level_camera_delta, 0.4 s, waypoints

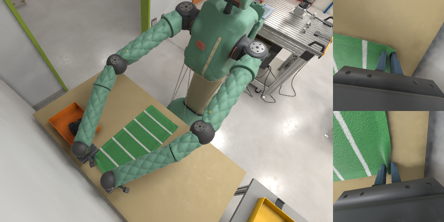R -344 1110 289, 4 100 5, -67 6 -74, 14. L -172 1109 137, 4 100 5, -67 7 -74, 14. Base. Camera 1924, 9 86 50, 99 -10 0

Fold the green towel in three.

R507503507500500500489 L508503507499500501489 B500500500
